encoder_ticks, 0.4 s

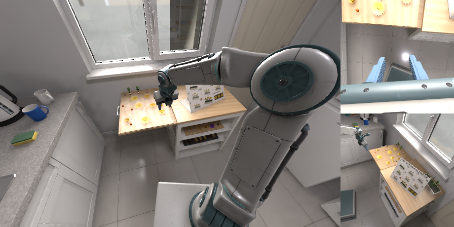R joints 31 18 67 111 -26 47 23, 493 209 321, 27 12 -95, 44 -90 1, 48. Torso joints 535. Base. Head 3 46. Camera 2 154 768, 70 3 -71, 5 -100 0
2397,2252,2808,3316,1747,2578,2306,48,535,0,0,2048,2080,2568

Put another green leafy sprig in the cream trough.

2394,2255,2806,3314,1745,2579,2307,48,535,61,1,2075,2080,2568
